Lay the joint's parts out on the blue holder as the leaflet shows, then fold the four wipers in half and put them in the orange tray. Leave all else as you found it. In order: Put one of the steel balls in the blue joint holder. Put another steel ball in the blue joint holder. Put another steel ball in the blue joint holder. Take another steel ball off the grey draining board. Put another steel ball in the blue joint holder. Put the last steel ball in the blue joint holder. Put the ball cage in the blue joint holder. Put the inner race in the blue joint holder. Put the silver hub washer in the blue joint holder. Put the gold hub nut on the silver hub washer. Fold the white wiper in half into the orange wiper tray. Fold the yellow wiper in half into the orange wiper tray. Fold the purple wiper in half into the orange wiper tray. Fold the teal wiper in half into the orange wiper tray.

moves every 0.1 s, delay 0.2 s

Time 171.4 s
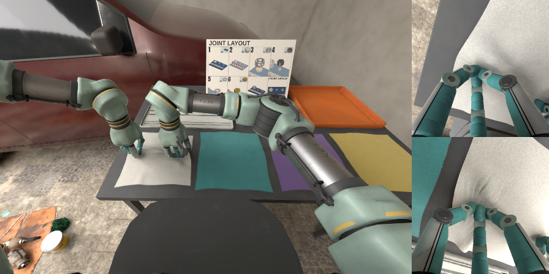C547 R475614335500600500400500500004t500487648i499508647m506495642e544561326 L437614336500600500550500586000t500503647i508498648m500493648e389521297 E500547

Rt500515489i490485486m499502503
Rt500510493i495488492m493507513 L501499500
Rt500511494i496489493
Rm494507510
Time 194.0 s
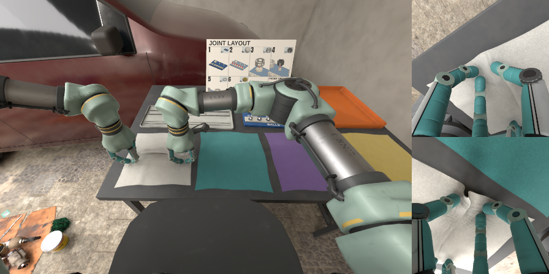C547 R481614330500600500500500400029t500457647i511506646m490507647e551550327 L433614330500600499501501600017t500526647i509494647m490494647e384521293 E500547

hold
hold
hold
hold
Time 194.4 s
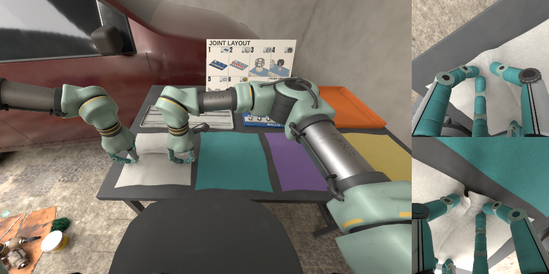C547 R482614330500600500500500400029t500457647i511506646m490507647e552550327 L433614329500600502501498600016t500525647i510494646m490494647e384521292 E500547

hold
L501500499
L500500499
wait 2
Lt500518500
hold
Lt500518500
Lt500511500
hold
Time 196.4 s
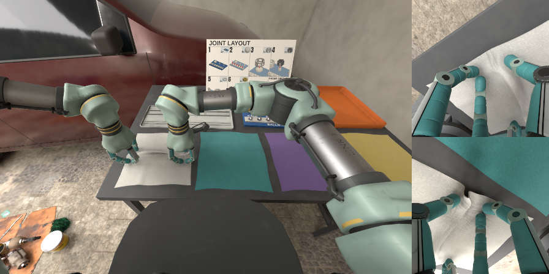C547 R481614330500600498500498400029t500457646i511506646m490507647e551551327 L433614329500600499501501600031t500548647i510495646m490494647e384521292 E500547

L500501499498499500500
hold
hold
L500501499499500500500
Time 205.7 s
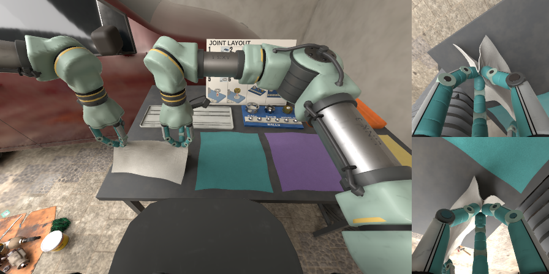C547 R482589330500600496500496400004t500490647i508506647m491505648e552534325 L433589329500600496500504600005t500510647i508494647m492494648e385509285 E500547

R501478499 L501478500
R501479498 L501480499
R501483498 L501483499
R501487498 L501487499
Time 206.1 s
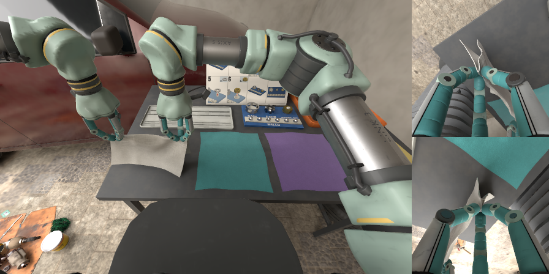C547 R482583330500600496500496400004t500490647i508506647m491505648e551529324 L433583329500600496500504600005t500510647i508494647m492494648e386505283 E500547

R501492499 L501492499
hold
L501497499
hold
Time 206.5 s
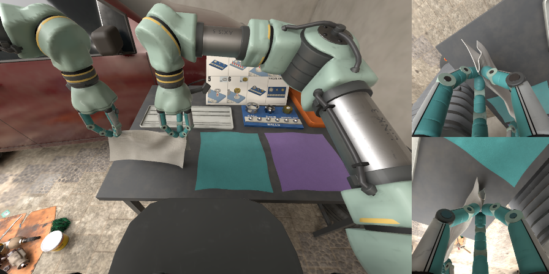C547 R482578329500600496500496400004t500490647i508506647m491505648e551526323 L433578330500600496501504600005t500510647i508494647m492494648e387503281 E500547

hold
hold
hold
hold
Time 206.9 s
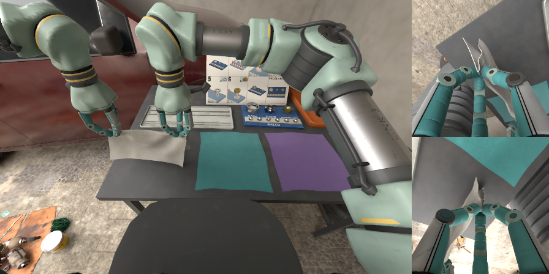C547 R482578330500600496500496400004t500490647i508506647m491505648e551525323 L433578330500600496501504600005t500510647i508494647m492494648e387503281 E500547

hold
hold
hold
hold
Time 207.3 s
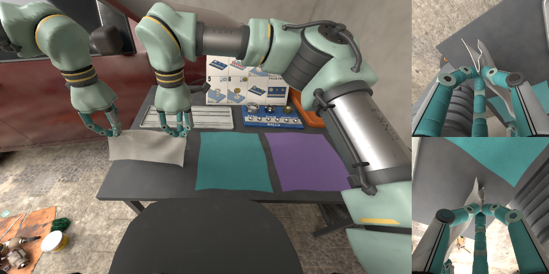C547 R482578330500600496500496400004t500490647i508506647m491505648e551525323 L433578330500600496501504600005t500510647i508494647m492494648e387503281 E500547

hold
hold
hold
hold
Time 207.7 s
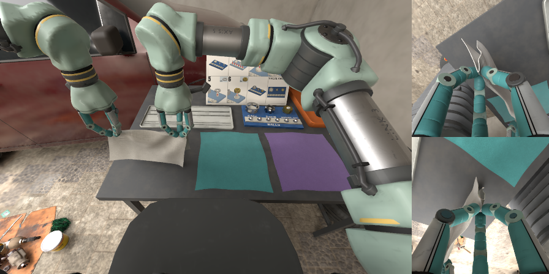C547 R482578330500600496500496400004t500490647i508506647m491505648e551525323 L433578330500600496501504600005t500510647i508494647m492494648e387503281 E500547

R501495498 L501495499
R501491498 L501491499
R501486499 L501486499e502498500
R501482499 L501483499
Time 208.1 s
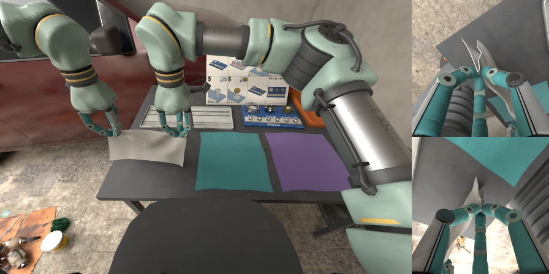C547 R482578329500600496500496400004t500490647i508506647m491505648e551525323 L433578330500600496501504600005t500510647i508494647m492494648e387503281 E500547

R501480499 L501481499
R501480498 L501480499
R501482498 L502482499
R501485498 L502485499
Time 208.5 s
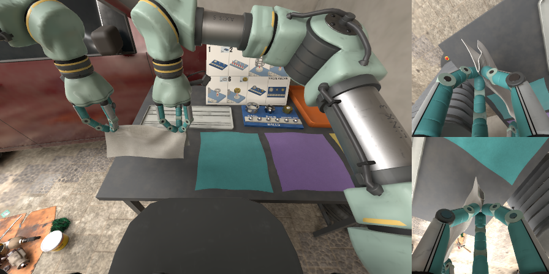C547 R482572329500600496500496400004t500490647i508506647m491505648e551522321 L433573330500600496501504600005t500510647i508494647m492494648e387501280 E500547

R501490499 L501490499
hold
hold
hold
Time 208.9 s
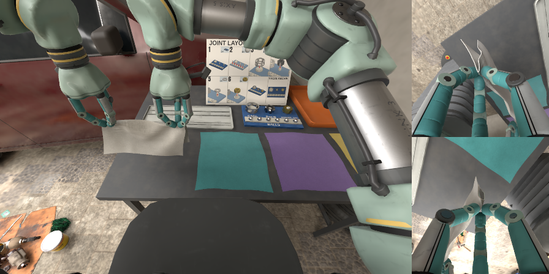C547 R482568329500600496500496400004t500490647i508506647m491505648e550518320 L433568330500600496501504600005t500510647i508494647m492494648e388499279 E500547

hold
hold
hold
hold
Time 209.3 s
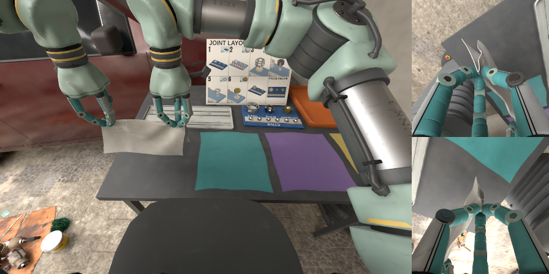C547 R482568329500600496500496400004t500490647i508506647m491505648e550518320 L433568330500600496501504600005t500510647i508494647m492494648e388499278 E500547

hold
B500496500
B501489500
B501480500
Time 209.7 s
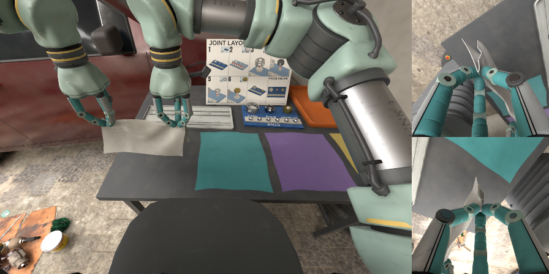C547 R482568329500600496500496400004t500490647i508506647m491505648e550518320 L433568330500600496501504600005t500510647i508494647m492494648e388499278 E500547

B502472500
L505498499 B502465500
B503459500
B503453500
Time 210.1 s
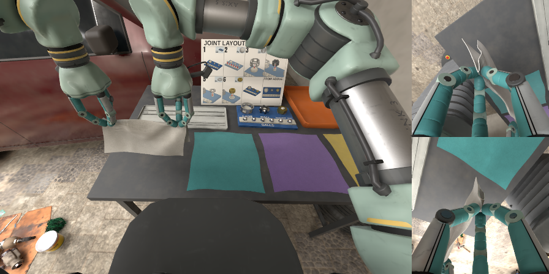C547 R486567331500600496500496400004t500490647i508506647m491505648e554517322 L438567331500600496500504600005t500510647i508494647m492494648e392498280 E500547

B503447500
B503442500
B503437499
B504433499
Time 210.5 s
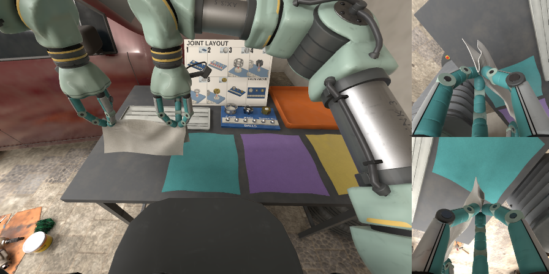C547 R484569325500600496499496400004t500490647i508506647m491505648e550519315 L435569326500600496502504600005t500510647i508494647m492494648e387499276 E500547

B504430500
B504429500
B504427500
B505427499
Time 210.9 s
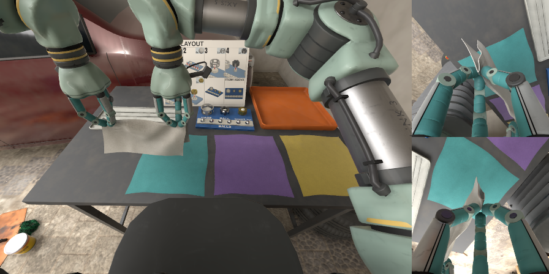C547 R486569327500600496500496400004t500490647i508506647m491505648e551519317 L438569327500600496501504600005t500510647i508494647m492494648e389499276 E500547

B505427500
B504428500
B504430500
B504433499
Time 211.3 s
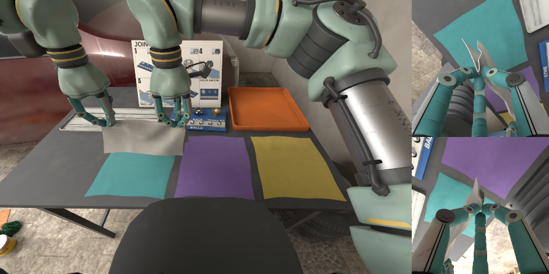C547 R480569327500600496499496400004t500490647i508506647m491505648e548519318 L431569328500600496502504600005t500510647i508494647m492494648e386500278 E500547

B504437499
B503441500
B503446500
B503452500
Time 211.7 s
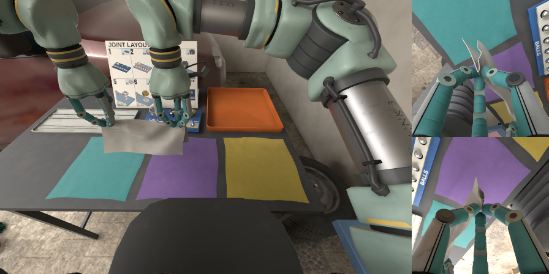C548 R484570328500600496500496400004t500490647i508506647m491505648e550520318 L436570328500600496501504600005t500510647i508494647m492494648e387501277 E500547

B503458500
B502465500
B502472500
B501479500
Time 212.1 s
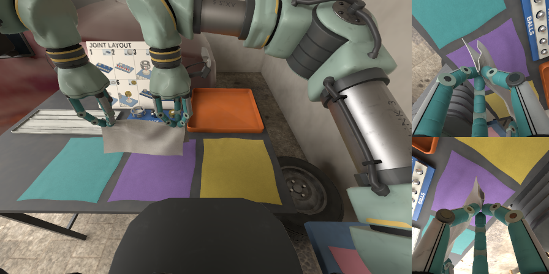C547 R482572327500600496500496400004t500490647i508506647m491505648e549522318 L434572327500600496500504600005t500510647i508494647m492494648e387502276 E500547

B501487500
B500495499
B500499491
B500500476
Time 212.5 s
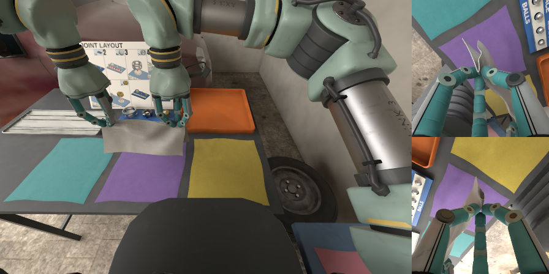C547 R482570333500600496499496400004t500490647i508506647m491505648e550520323 L434570333500600496501504600005t500510647i508494647m492494648e387500282 E500547

B500500458
B500500445
B500500436
B500500432
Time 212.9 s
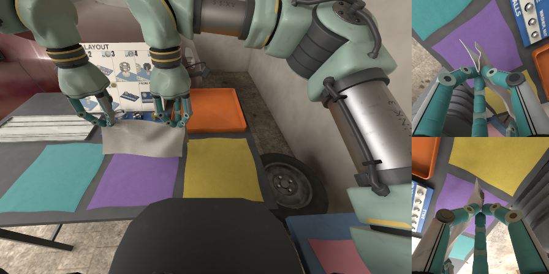C547 R485570333500600496497496400004t500490647i508506647m491505648e552520323 L436570335501600496503504600005t500510647i508494647m492494648e389500283 E500547

B500500434
B500500441
Rm502499499 B500500453
B500500468
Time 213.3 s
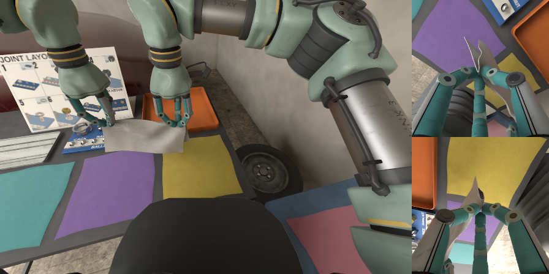C547 R482569328500600496497496400004t500490647i508506647m491505648e548520318 L433570330500600496503504600005t500510647i508494647m492494648e385500277 E500547

B500500485
hold
hold
hold
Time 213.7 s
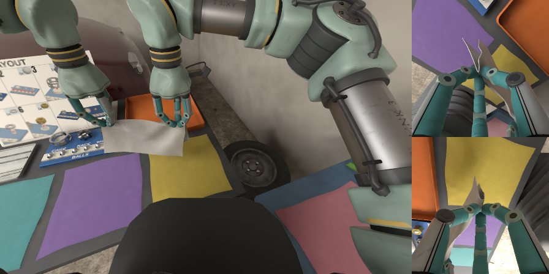C548 R479570327500600496500496400004t500490647i508506647m491506648e547520318 L430570328500600496500504600005t500510647i508493647m492494648e385500276 E500547

hold
hold
hold
hold
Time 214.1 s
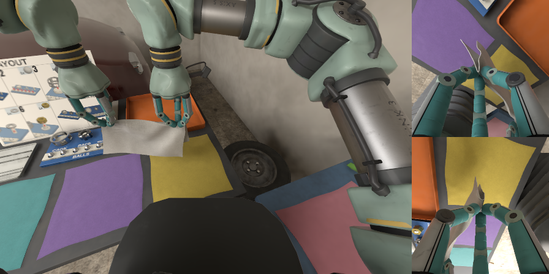C548 R479570327500600496500496400004t500490647i508506647m491506648e548520318 L430570328500600496500504600005t500510647i508493647m492494648e386500276 E500547

hold
hold
hold
hold
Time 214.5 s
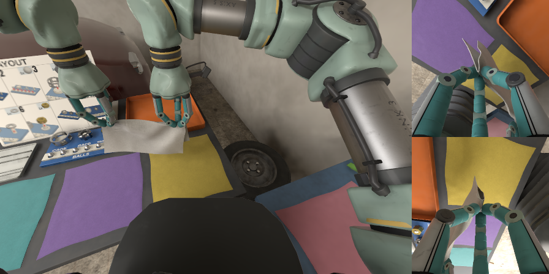C548 R479570327500600496500496400004t500490647i508506647m491506648e548520318 L430570328500600496500504600005t500510647i508493647m492494648e386500276 E500547

hold
hold
hold
hold
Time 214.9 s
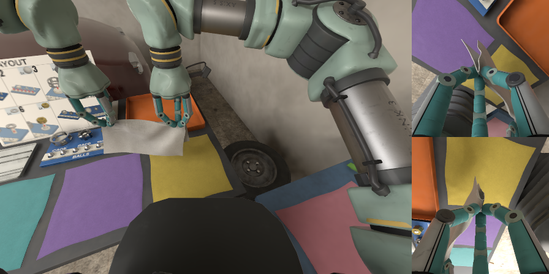C548 R479570327500600496500496400004t500490647i508506647m491506648e548520318 L430570328500600496500504600005t500510647i508493647m492494648e386500276 E500547

hold
hold
hold
hold
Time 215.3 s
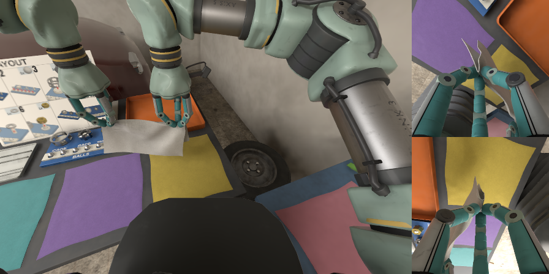C548 R479570327500600496500496400004t500490647i508506647m491506648e548520318 L430570328500600496500504600005t500510647i508493647m492494648e386500276 E500547

hold
hold
hold
hold
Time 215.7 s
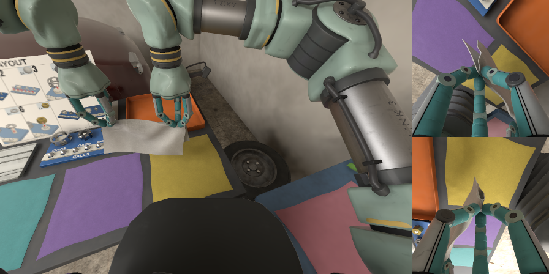C548 R479570327500600496500496400004t500490647i508506647m491506648e548520318 L430570328500600496500504600005t500510647i508493647m492494648e386500276 E500547

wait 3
E508498
E530492
E556484
E570480
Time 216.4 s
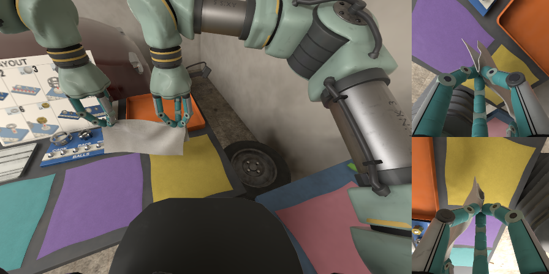C548 R479570327500600496500496400004t500490647i508506647m491506648e548520318 L430570328500600496500504600005t500510647i508493647m492494648e386500276 E500547

E562482
hold
hold
hold
